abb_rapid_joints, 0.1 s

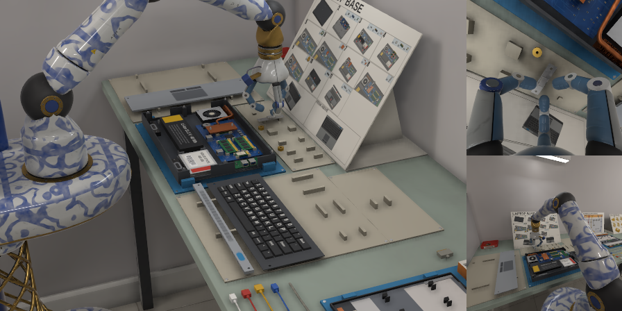R joints -3 42 4 78 -3 60 -82, 607 55 18, -1 0 -100, 1 100 0, 28, tips 0 -22 133, 20 11 133, -19 11 132. Torso joints 449. Base. Camera -69 -1615 832, 29 84 -46, 94 -34 -3
MoveAbsJ [-3.0,42.1,4.2,77.9,-2.9,60.4,-82.2], vmax, fine, tool0;
g_MoveTo 28.4;
Set_thumb [0.0,-22.1,132.9];
Set_index [19.5,11.4,133.0];
Set_middle [-19.1,11.0,132.5];
Set_torso [448.6];
Set_base [0.0,0.0,0.0];

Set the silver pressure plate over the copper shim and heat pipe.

MoveAbsJ [-3.0,42.0,4.2,78.4,-2.8,60.0,-82.1], vmax, fine, tool0;
g_MoveTo 28.6;
Set_thumb [0.0,-22.7,132.7];
Set_index [19.8,11.3,132.9];
Set_middle [-19.0,11.1,131.9];
Set_base [0.0,-0.1,0.0];
